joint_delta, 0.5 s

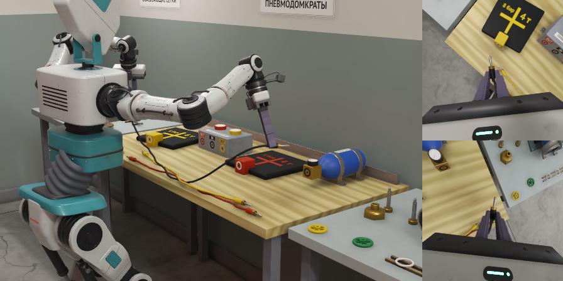R joints 124 88 -103 100 -107 112 -136, 363 -598 216, 3 -35 -94, -64 -73 25, 16. L joints 125 46 -103 119 -77 96 -68, 408 221 230, 20 18 -96, 67 -74 -1, 16. Torso joints 296. Base. Camera -1041 -1822 708, 66 71 -25, 73 -68 0

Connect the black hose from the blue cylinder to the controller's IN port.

R449356471399507402404484 L424280524307468428347484
